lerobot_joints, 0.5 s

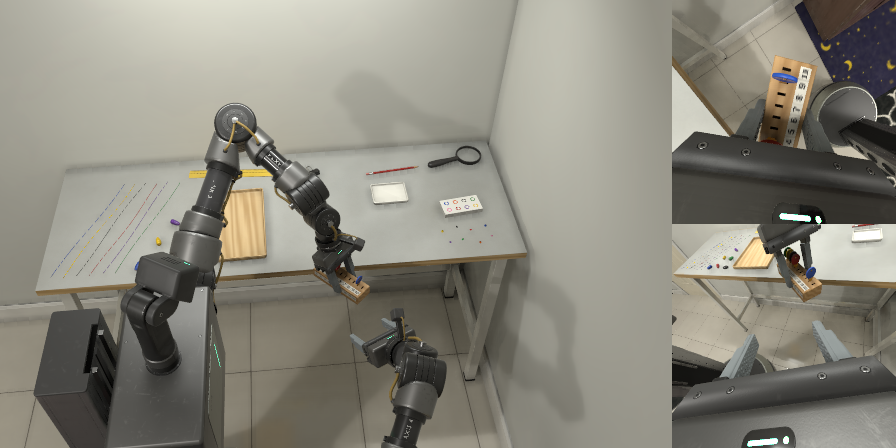R joints 85 5 -68 79 -63 27 -122, 478 154 176, -36 77 -53, 90 43 0, 76. L joints -27 125 20 130 -41 10 -72, 438 361 107, 24 -24 -94, -71 -71 0, 49. Torso joints 600. Camera 328 -728 1519, 6 67 -74, 100 -9 -1
{"right_j1.pos": 85.2, "right_j2.pos": 4.7, "right_j3.pos": -68.3, "right_j4.pos": 79.1, "right_j5.pos": -63.2, "right_j6.pos": 27.5, "right_j7.pos": -121.6, "right_grip.pos": 69, "left_j1.pos": -27.1, "left_j2.pos": 124.8, "left_j3.pos": 20.0, "left_j4.pos": 130.1, "left_j5.pos": -41.4, "left_j6.pos": 10.3, "left_j7.pos": -72.0, "left_grip.pos": 45, "t1.pos": 600.0}

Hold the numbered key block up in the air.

{"right_j1.pos": 82.9, "right_j2.pos": 2.6, "right_j3.pos": -69.3, "right_j4.pos": 79.7, "right_j5.pos": -61.3, "right_j6.pos": 24.4, "right_j7.pos": -121.2, "right_grip.pos": 69, "left_j1.pos": -32.8, "left_j2.pos": 131.7, "left_j3.pos": 27.8, "left_j4.pos": 133.6, "left_j5.pos": -36.6, "left_j6.pos": 11.1, "left_j7.pos": -73.8, "left_grip.pos": 36, "t1.pos": 600.2}
